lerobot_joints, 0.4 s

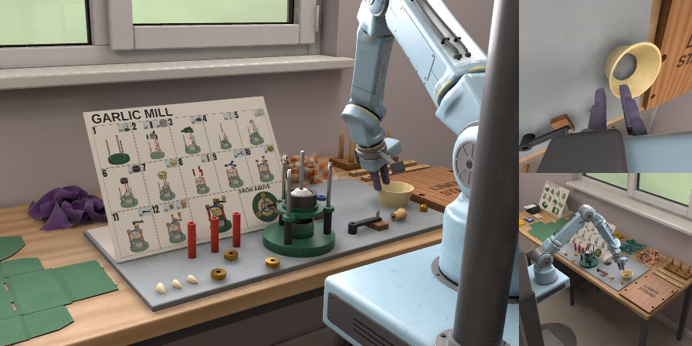R joints 12 49 -10 104 -39 25 -1, 553 -242 834, 4 -36 -93, 10 -93 36, 19. Torso joints 532. Base. Camera -412 693 1252, 81 -50 -29, -52 -85 1
{"j1.pos": 12.3, "j2.pos": 49.4, "j3.pos": -10.3, "j4.pos": 103.6, "j5.pos": -39.2, "j6.pos": 24.8, "j7.pos": -0.9, "grip.pos": 26, "t1.pos": 532.3, "forward.pos": 0.0, "left.pos": 0.0, "turn_left.pos": 0.0}

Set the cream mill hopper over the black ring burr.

{"j1.pos": 13.1, "j2.pos": 52.3, "j3.pos": -10.8, "j4.pos": 102.2, "j5.pos": -39.1, "j6.pos": 22.7, "j7.pos": -0.1, "grip.pos": 26, "t1.pos": 532.3, "forward.pos": 0.0, "left.pos": 0.1, "turn_left.pos": 0.0}
